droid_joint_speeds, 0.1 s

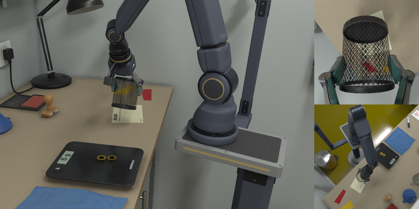R joints 2 15 -4 128 -37 38 106, 431 -123 108, 5 -40 -92, 99 13 0, 77. Camera -43 742 493, 36 -84 -40, -91 -41 5

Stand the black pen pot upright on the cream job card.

[-0.21, 0.42, -0.12, -0.11, -0.95, 0.23, 1.13, 0.24]
